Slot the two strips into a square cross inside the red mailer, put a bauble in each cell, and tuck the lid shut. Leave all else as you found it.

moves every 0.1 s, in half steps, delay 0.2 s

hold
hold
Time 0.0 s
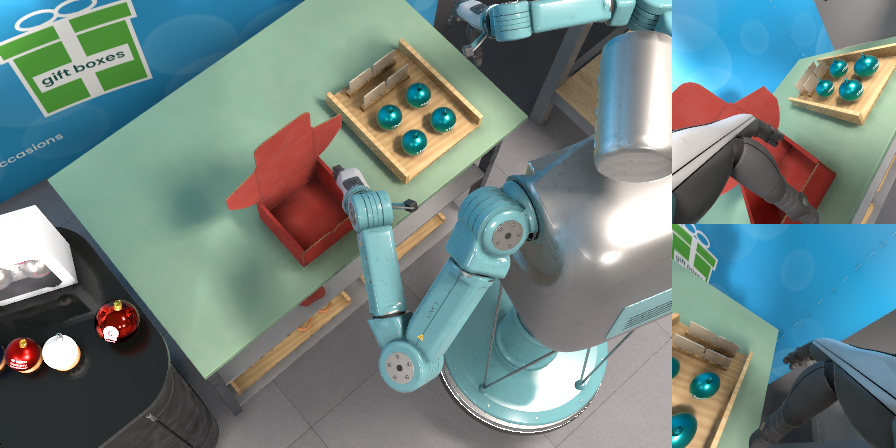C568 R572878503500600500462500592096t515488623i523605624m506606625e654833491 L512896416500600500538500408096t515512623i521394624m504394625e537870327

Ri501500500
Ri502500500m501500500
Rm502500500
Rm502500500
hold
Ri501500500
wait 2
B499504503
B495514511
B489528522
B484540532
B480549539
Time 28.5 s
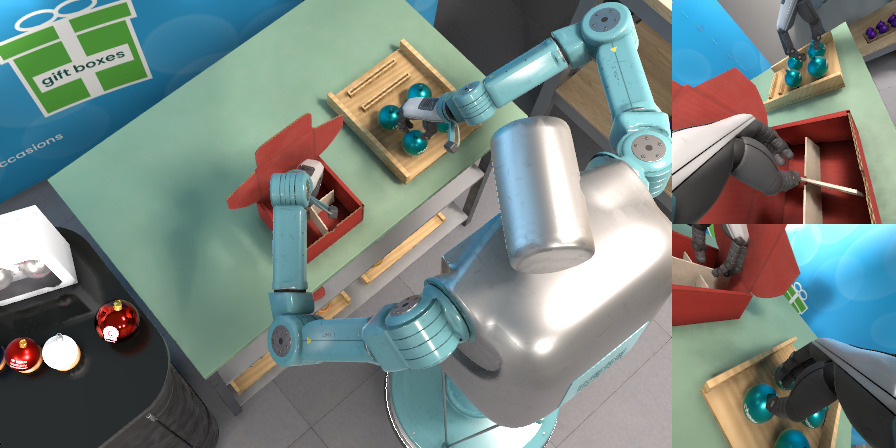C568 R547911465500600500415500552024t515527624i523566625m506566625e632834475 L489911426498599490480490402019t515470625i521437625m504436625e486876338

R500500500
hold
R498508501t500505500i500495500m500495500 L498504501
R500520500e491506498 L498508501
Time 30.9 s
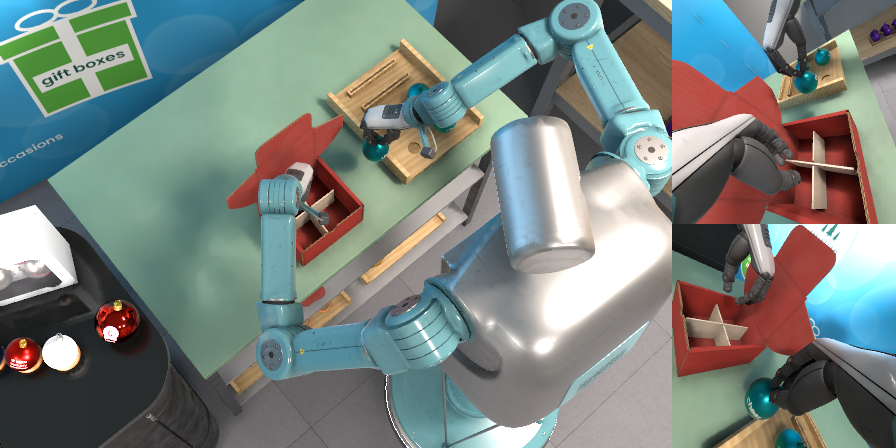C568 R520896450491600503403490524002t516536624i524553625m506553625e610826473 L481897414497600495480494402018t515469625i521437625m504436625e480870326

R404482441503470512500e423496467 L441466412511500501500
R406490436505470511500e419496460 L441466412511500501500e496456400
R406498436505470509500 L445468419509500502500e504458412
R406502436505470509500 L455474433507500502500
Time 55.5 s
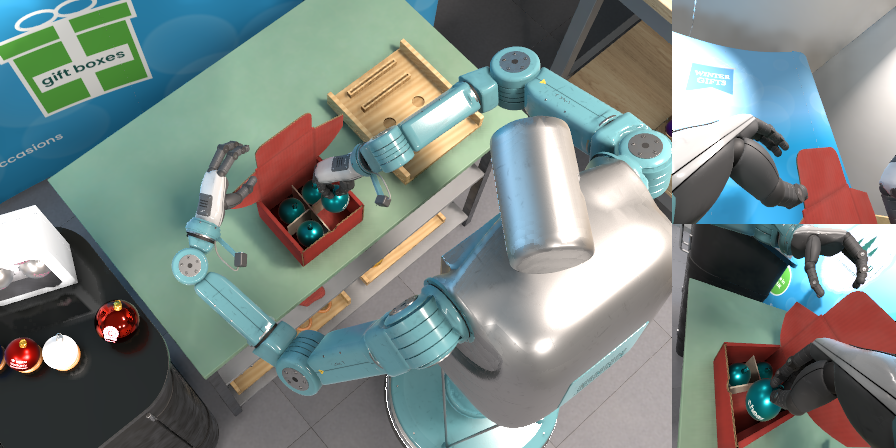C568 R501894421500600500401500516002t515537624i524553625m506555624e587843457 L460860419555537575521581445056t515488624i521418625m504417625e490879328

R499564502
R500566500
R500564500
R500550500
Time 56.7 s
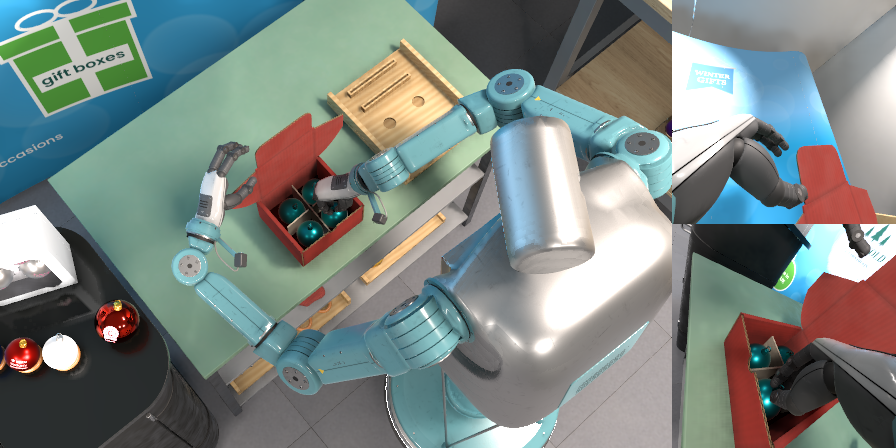C568 R501916421500600500401500516002t515537624i524553625m506554624e588854452 L459864420555537575521581445056t515488624i521418625m504417625e491880329

R495486503499508502500t500498500i500502500m500503500 L496526507
R489468505498516507500t500498500i500503500m500503500
R481468507496526509500t500495500i500508500m500506500
R477480506495532512500
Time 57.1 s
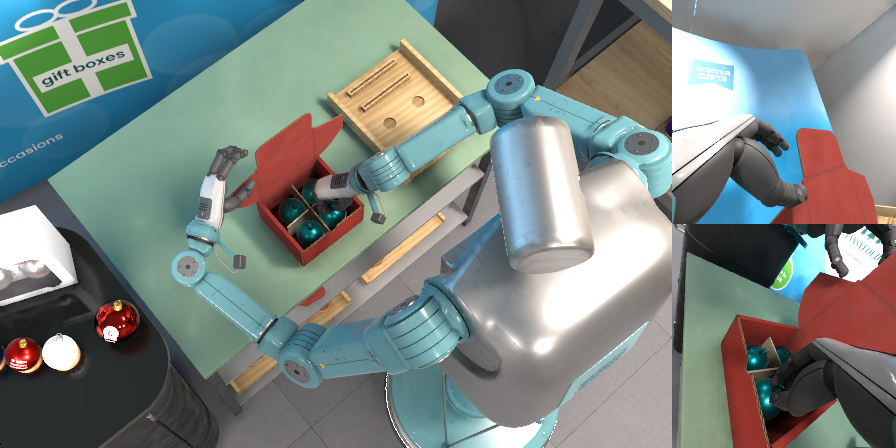C568 R500914421499600499402499520006t515535624i524555626m506557624e588854452 L458870421555537575521581445056t515488624i521418625m504417625e491880332

R473490507493534512500m500504501
R473494507493534512500t501499500
R473494509495536514500e485512475
R475496507495536514500
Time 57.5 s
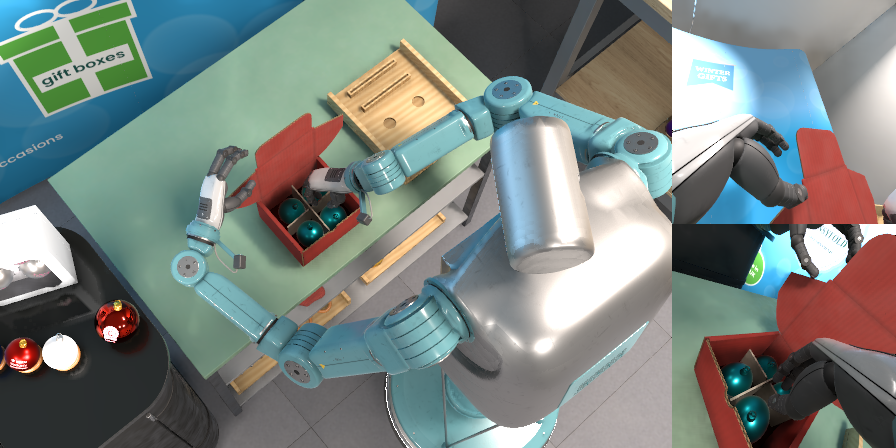C568 R494910423489599496411492545017t515531624i524563625m506562625e587857448 L458870421555537575521581445056t515488624i521418625m504417625e491880332

R475498509495534514500m501501500
R477504508495532512500i499500500
R479510506496526509500
R485518504498520507500
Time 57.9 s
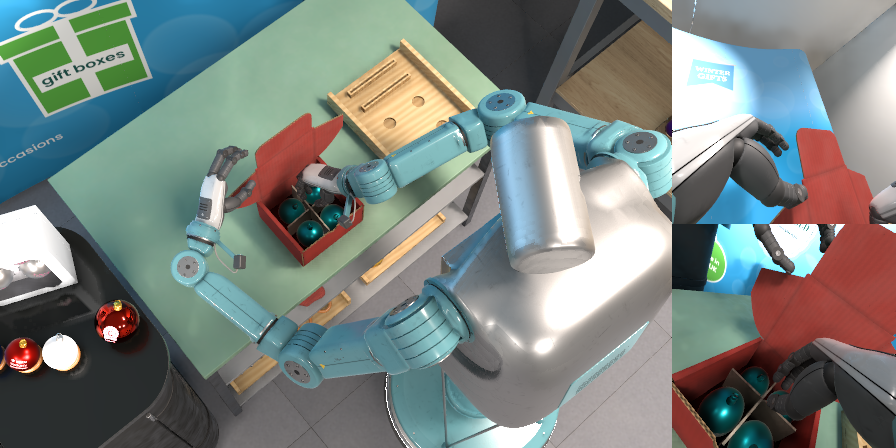C568 R488909425479598496426487566018t515531624i524563625m507563625e584860442 L458870421555537575521581445056t515488624i521418625m504417625e491880332

R492514502499512504500
hold
hold
hold
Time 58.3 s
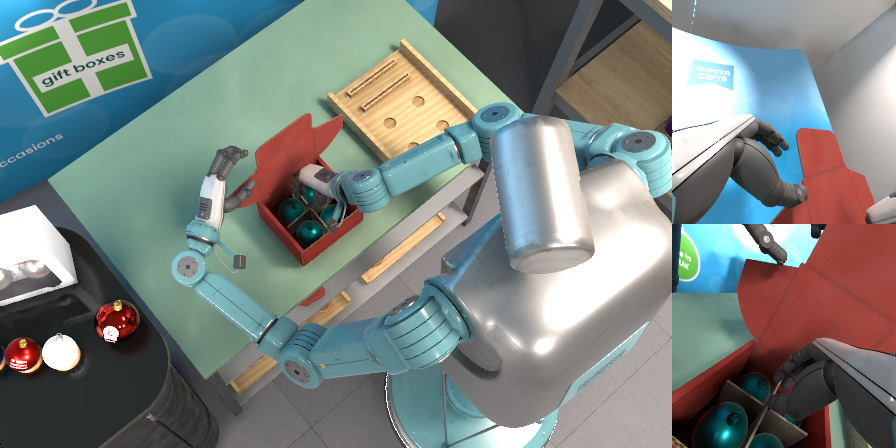C568 R486912425475597497433485573018t515531624i523563625m507564625e582862438 L458870421555537575521581445056t515488624i521418625m504417625e491880332

R498514501 L503502503
R498526501 L508504508
R500530500 L511508511
R502524499 L513508511
R502524501 L511508511
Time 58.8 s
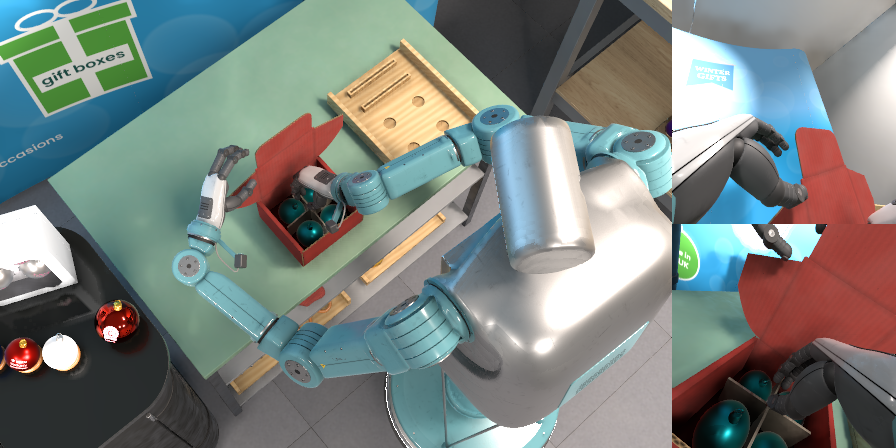C568 R486915425475597497433485573017t515531624i523563625m507564625e582863437 L459870422555537575521581445056t515488624i521418625m504417625e492880332

R501524502t500497501 L509508510
L504504507506500509500
Rt500495502 L501502504515498517500
L500500500519498524500
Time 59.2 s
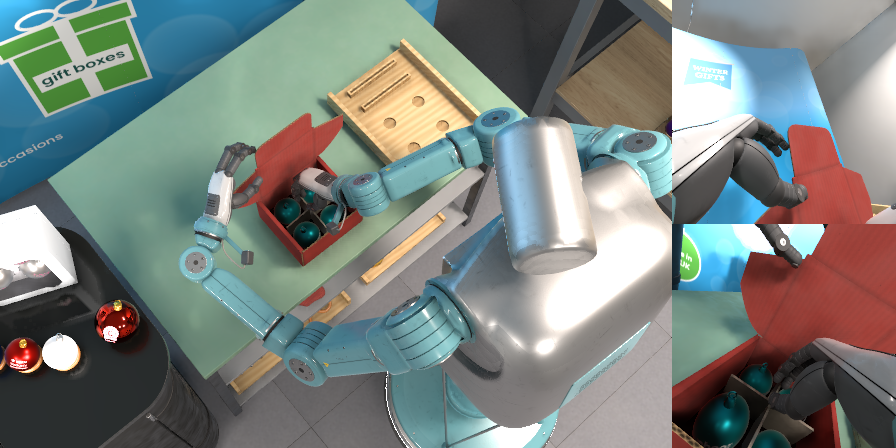C568 R486915424475597497433485572015t515533623i523563625m507564625e582863436 L462871424555537575520581445056t515488624i521418625m504417625e493881333

Rt500494502 L499500498519500526500
Rt500493502 L501500498517500526500
L501502498517500526500
Rt500492502 L503504495518500528500
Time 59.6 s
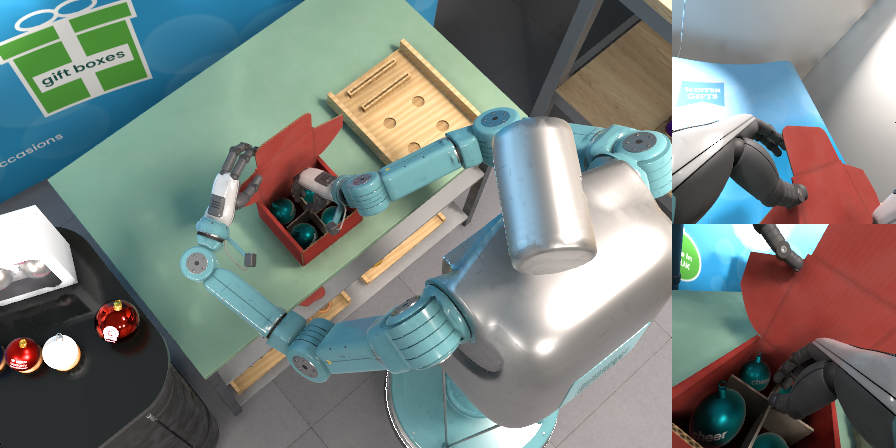C568 R486915424475597497433485572015t515533623i523563625m507564625e582863436 L462871424548536580506590457056t515488624i521418625m504417625e495882336

L503504495518500528500
Rt500491502 L505504495518498528500
L505504495517498526500t497501500
Rt501491503 L505506495519498526500t495501500
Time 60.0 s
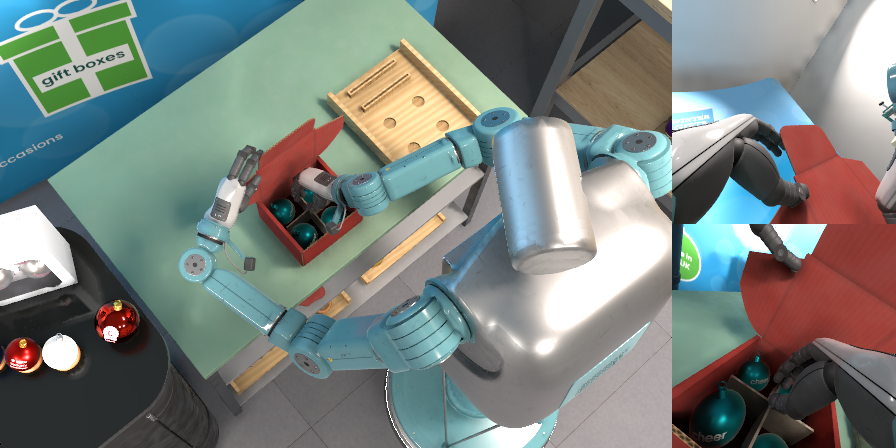C568 R486915424475597497433485572016t515533624i523563625m507564625e582863436 L463871423540534585487594468056t518488624i521417625m504417625e495882337

Rt501490503 L505508497520498528500t493501500
L505510497520496528500t492501500i502500500
Rt501489502 L505510497522496527500t491502500
L507512496522498527500t490503499
